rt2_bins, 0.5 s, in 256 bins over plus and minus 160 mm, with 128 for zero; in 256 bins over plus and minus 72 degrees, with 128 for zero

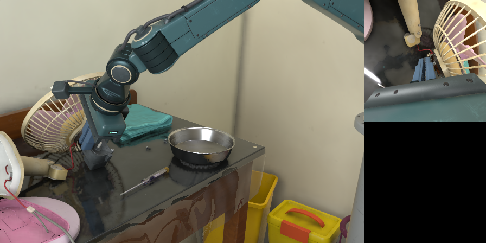R 651 33 72, 37 -44 -82, 34 -76 56, 5. Camera 537 856 426, -8 -93 -35, -100 7 4

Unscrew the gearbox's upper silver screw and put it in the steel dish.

0 126 131 126 112 160 178 255
